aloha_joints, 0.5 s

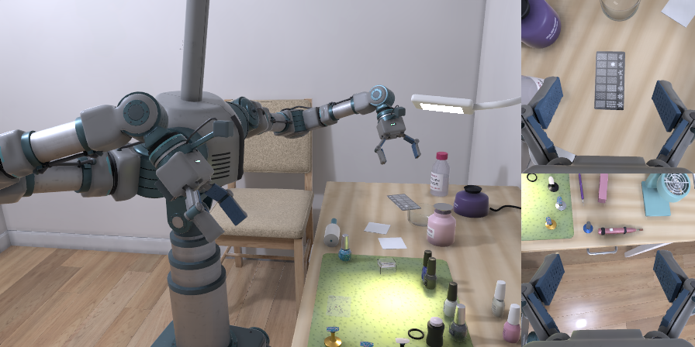R joints 86 126 -44 144 -82 67 19, 319 -443 1029, 67 -12 -73, 6 -97 22, 96. L joints 37 71 -9 100 101 -81 131, 513 403 880, 35 -53 -77, -88 -46 -8, 96. Torso joints 213. Base. Camera 589 -1036 1342, -33 89 -33, 94 33 -5
[0.640, 1.232, -0.151, 1.737, 1.769, -1.416, 2.293, 1.00, 1.504, 2.203, -0.762, 2.509, -1.423, 1.177, 0.332, 1.00, 0.213, 0.000, 0.000, 0.000]

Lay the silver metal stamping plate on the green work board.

[0.964, 1.037, -0.445, 1.575, 1.501, -1.627, 2.383, 1.00, 1.508, 2.205, -0.764, 2.509, -1.420, 1.176, 0.329, 1.00, 0.213, 0.000, 0.000, 0.000]
